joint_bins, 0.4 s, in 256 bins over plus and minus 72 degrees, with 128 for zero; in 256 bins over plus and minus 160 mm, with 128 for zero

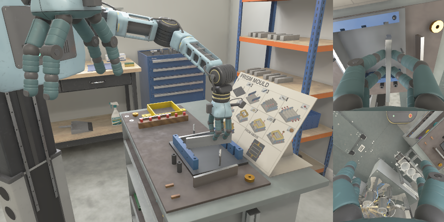R joints -43 132 60 104 -59 89 138, 429 -195 456, 0 0 -100, 0 100 0, 112, tips 19 -66 131, 19 66 131, -19 66 131, -19 -66 131. L joints 75 54 -101 80 -95 67 -24, 494 344 119, 0 -1 -100, 61 -80 0, 3, tips 19 10 130, 19 -10 130, -19 -10 131, -19 10 130. Torso joints 890. Base. Camera 709 -457 539, -44 82 -37, 89 46 -3

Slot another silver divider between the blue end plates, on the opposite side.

128 128 128 128 128 128 128 255 128 128 128 128 128 128 128 128 128 128 128 128 126 125 129 121 129 127 130 0 128 128 128 128 128 128 128 128 128 128 128 128 128 128 128 128
